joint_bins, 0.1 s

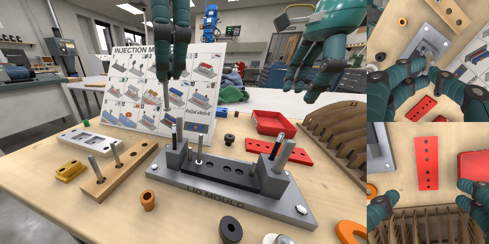R joints 97 69 -81 101 -78 85 -107, 465 -232 1016, 1 0 -100, 94 -34 1, 70, tips 0 -44 145, 12 43 147, -12 43 147. L joints 124 44 -99 101 -61 74 91, 401 34 1058, -1 2 -100, 95 30 -1, 0, tips 0 7 145, 12 -10 147, -12 -4 145. Torso joints 485. Base. Head 2 27. Camera 200 3 1071, 89 3 -45, 4 -100 0

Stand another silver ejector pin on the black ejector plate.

128 128 128 128 128 128 128 142 128 128 128 128 128 128 128 128 128 128 117 132 120 130 132 119 0 128 128 128 128 128 128 128 128 128 128 128 128 128 128 128
